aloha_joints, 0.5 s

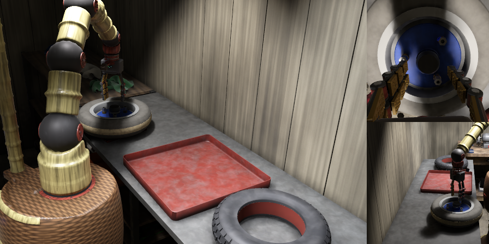R joints -34 26 15 81 0 57 9, 575 364 169, 0 0 -100, 42 -91 0, 72. Torso joints 250. Base. Camera -600 -960 849, 72 55 -42, 62 -78 3
[-0.588, 0.462, 0.268, 1.416, 0.000, 0.992, 0.157, 0.54, 0.250, 0.000, 0.000, 0.000]

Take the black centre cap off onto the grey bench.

[-0.589, 0.492, 0.300, 1.420, 0.001, 0.930, -0.406, 0.54, 0.250, 0.000, 0.000, 0.000]
